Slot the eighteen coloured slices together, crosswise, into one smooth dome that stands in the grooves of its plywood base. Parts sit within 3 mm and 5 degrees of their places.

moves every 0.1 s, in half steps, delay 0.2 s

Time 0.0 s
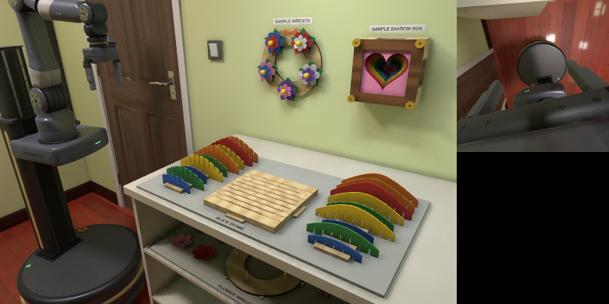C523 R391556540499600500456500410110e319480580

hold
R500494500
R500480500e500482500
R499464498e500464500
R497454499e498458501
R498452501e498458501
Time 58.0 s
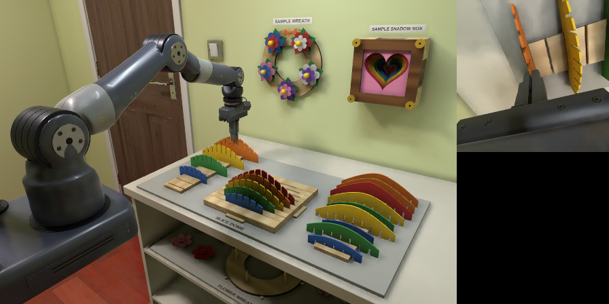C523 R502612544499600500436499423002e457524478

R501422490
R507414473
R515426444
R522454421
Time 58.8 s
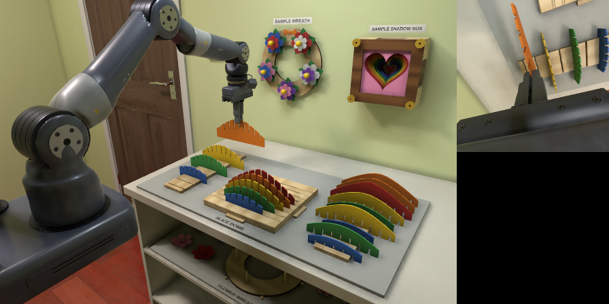C523 R507590525500600500436500423002e456502466

R527500402
R526498400
R526498400499500498500
R526500400
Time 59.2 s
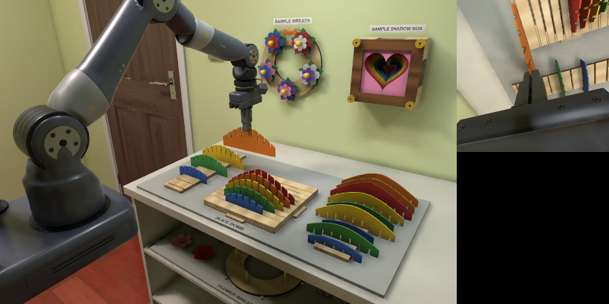C523 R513590500500600499436499423002e458491451

R525500403
R526504405499500498500
R524514408
R520530425497500499500
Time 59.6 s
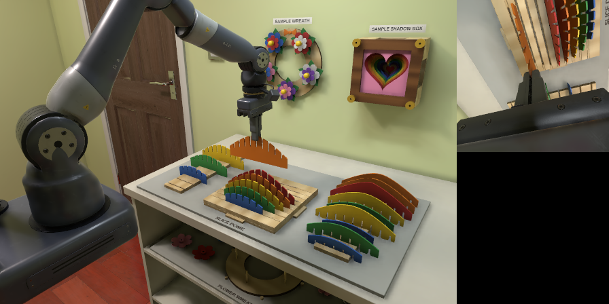C523 R519591479501600499436500423002e459485441

R514548450
R508554471499500498500
R502546487
R500530496
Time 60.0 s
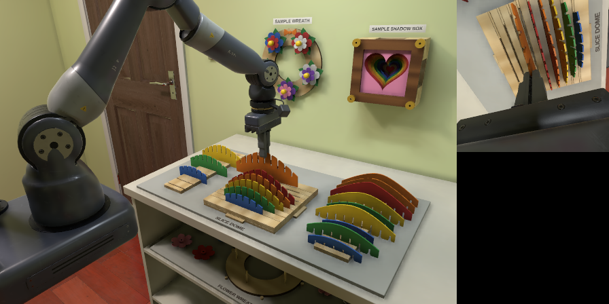C523 R522601467502600497436499423002e464487437

R499514498
hold
hold
hold
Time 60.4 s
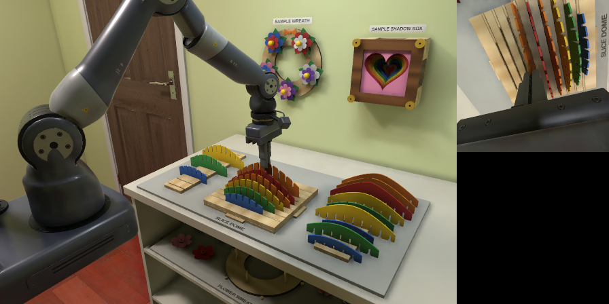C523 R522605467502600497436499423002e466489438

hold
R497498499
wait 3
R497500499
R498502501
R498506501
R499508498
R497508499
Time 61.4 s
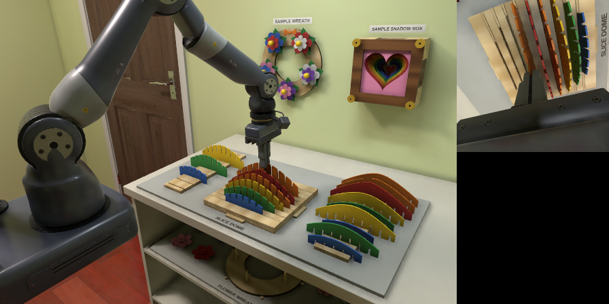C523 R522605467502600497436499423002e466489438

R496506500
R497506502501500502500
R499506498
R501508497501500502500
